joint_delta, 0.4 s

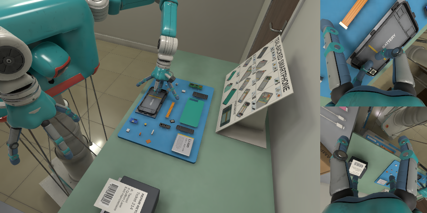R joints 88 54 -62 121 103 -97 -3, 355 -150 224, 0 0 -100, 0 100 0, 126, tips 0 -73 123, 72 0 123, 0 72 123, -72 0 123. L joints 60 89 -83 128 -92 48 -25, 330 312 32, 5 -31 -95, 27 -91 31, 10, tips 0 13 111, 94 0 111, 0 -11 109, -96 0 108. Torso joints 465. Camera 692 -221 592, -38 60 -70, 81 59 6

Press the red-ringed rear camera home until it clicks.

R499498499497499500498500 L506488473488492482498504t500499500i503500497m500495504r500500500
